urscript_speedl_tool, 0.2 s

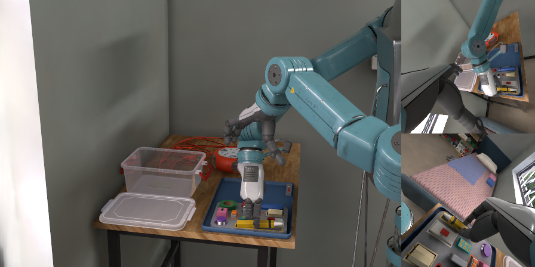R 135 562 1102, 9 98 15, -21 17 -96, 2, tips 16 34 124, 18 57 126, 6 45 63. L 118 374 1031, 0 100 0, 56 0 -83, 96, tips 15 36 106, 21 -129 107, 4 -130 108. Base. Camera 598, 0 30 95, 100 -1 0

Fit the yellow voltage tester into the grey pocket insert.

speedl(in_tool([-0.009, 0.012, 0.004, 0.00, 0.00, 0.00]), a=5) # right
rq_move(255) # right
set_thumb([0.000, 0.000, 0.000]) # right
set_index([0.000, 0.000, 0.000]) # right
set_middle([0.000, 0.000, 0.000]) # right
speedl(in_tool([0.000, 0.000, 0.000, 0.00, 0.00, 0.00]), a=5) # left
rq_move(0) # left
set_thumb([0.000, 0.000, 0.000]) # left
set_index([0.000, 0.000, 0.000]) # left
set_middle([0.000, 0.000, 0.000]) # left
set_base([0.000, 0.000, 0.00])
